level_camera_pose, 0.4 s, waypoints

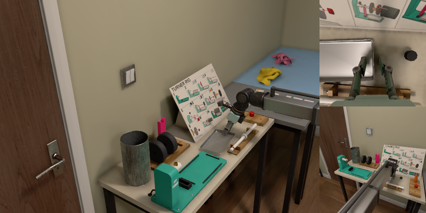R 301 893 1468, -32 93 20, 52 0 85, 34. Camera 915, -2 45 89, 100 5 0
R575723617468593520552500585034

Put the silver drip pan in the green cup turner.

R575724617468593520552500585000
